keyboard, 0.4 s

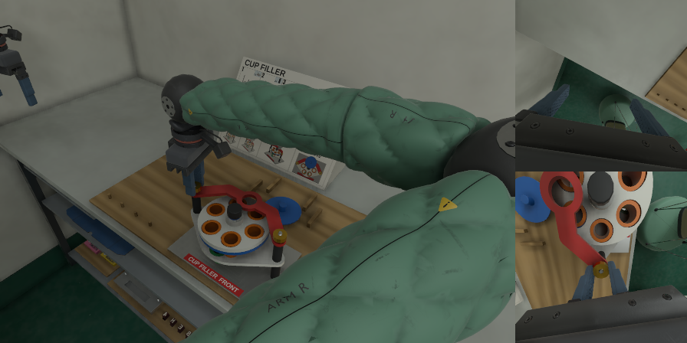R -119 482 551, 0 100 0, -38 0 -92, 26. L -625 409 800, 0 100 0, 94 0 -33, 110. Base. Camera 647, 3 62 78, 100 -4 0

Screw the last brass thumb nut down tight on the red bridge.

R> w1 q18 z14
